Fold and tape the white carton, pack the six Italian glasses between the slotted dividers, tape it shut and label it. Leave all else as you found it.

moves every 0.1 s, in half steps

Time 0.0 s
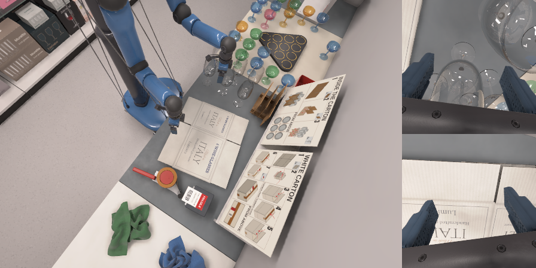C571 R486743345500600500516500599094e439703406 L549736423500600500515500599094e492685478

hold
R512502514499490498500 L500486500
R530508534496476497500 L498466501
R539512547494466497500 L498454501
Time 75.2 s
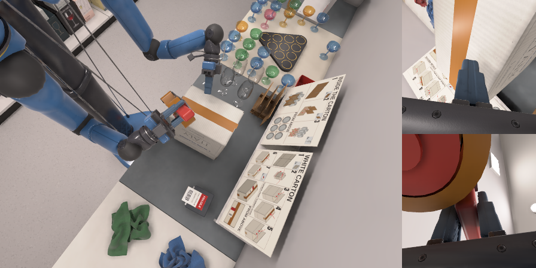C571 R503633315580467551440443556026e395688322 L523682359495567426534571562000e458683416

R558504406522520524500
R554508404524522523500
R548514401523524521500
R542516399521522522500
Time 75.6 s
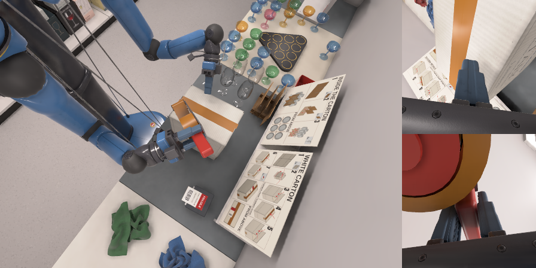C571 R515635294591475533460425553026e405689315 L523682359495567426534571562000e458683416

R538520399521524522500
R534524399523524521500
R527528400525524520500
R521532402524524519500
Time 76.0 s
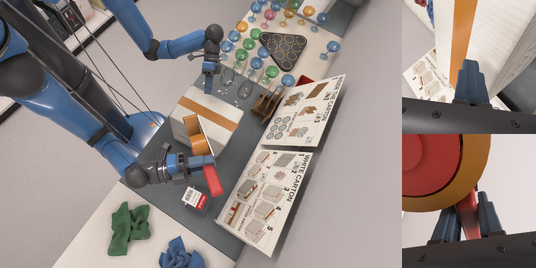C571 R523640271598486513482412544026e412688308 L523682359495567426534571562000e458683416

R516536404522526520500
R512538406523524521500
R507542409525524520500
R500542418523522517500
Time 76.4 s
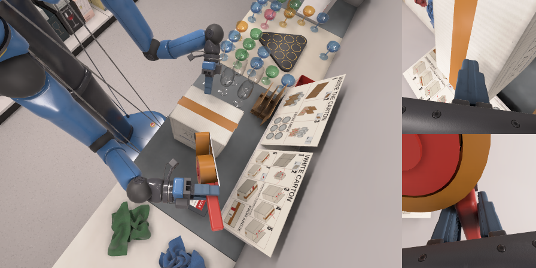C571 R526648250600501494502405530026e417686303 L523682359495567426534571562000e458683416

R498528451515514510500
hold
hold
R497498504503500501500
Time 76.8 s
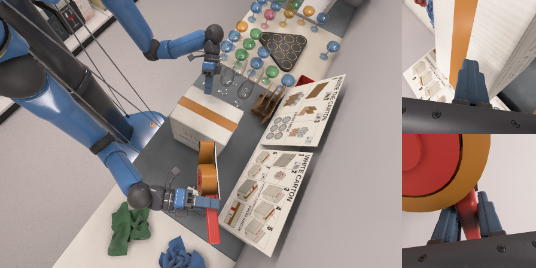C571 R526652244599506488508403524026e418686301 L523682358495567426534571562000e458683416

hold
R498498501503500501500
hold
R498498501503500501500
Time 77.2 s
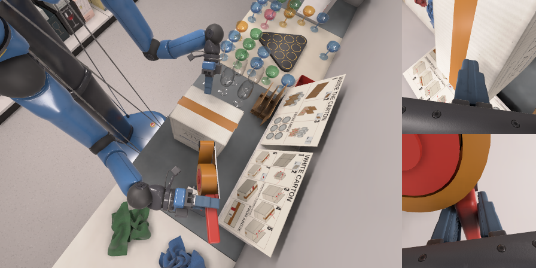C571 R526652244599506488509403523026e418686301 L523682359495567426534571562000e458683416

hold
R499496503
hold
hold
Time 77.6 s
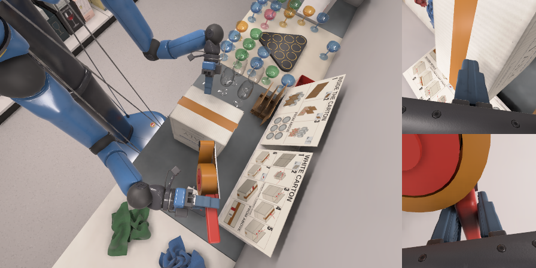C571 R526652244599507488509403522026e418686301 L523682359495567426534571562000e458683416

R498496501
R496496502 L499500503
hold
hold
L498498501
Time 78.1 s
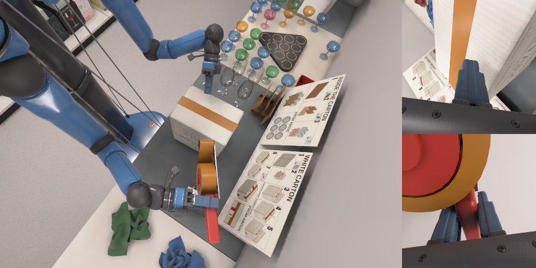C571 R526652244599507488509403522026e418686301 L523683359495567426534571562000e458683416

hold
R497510481507506505500
R496530447517514511500
R492546427525520516500
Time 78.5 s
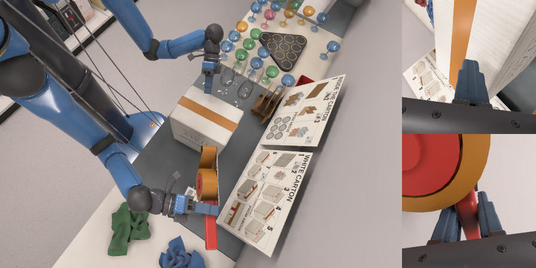C571 R525657237597513482516402514026e419685300 L523682359495567426534571562000e458683416

R488552424526524518500
R482554430528524517500
R477554437528524517500
R474556444527522515500
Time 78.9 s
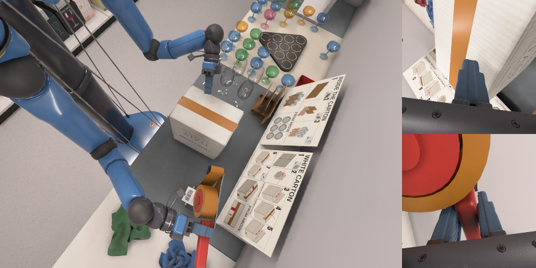C571 R522670221590531469529405491026e421684295 L523682359495567426534571562000e458683416

R475556446527522515500
R472558449527524515500
R469558456528524514500
R465560462528524514500
